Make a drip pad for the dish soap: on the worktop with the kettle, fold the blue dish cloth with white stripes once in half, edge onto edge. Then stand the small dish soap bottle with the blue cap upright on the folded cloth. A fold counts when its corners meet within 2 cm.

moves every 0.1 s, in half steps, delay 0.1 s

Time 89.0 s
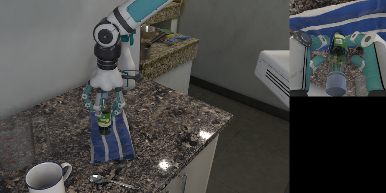C530 R473619434494600502421496439067t500460647i537488647m524533646r474536647l461487646e562499423

Ri508497500m504505500r496505500
Rl497499500
R502494500r500499500
R502478500r501499500
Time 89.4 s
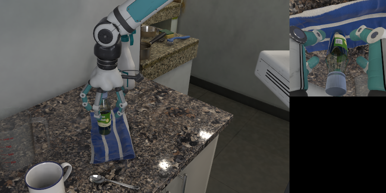C530 R473619434493600502421496439083t500451647i546485646m529540646r470542647l453485646e562499423

R504462500r502498500
R504452500
R502450500r501499500
R502446500
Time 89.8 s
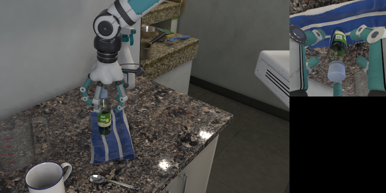C530 R473611434493600502421496439082t500451647i546485646m529540646r471540647l453485646e565494423

R502440500
R502430500
R504422498
R510416497
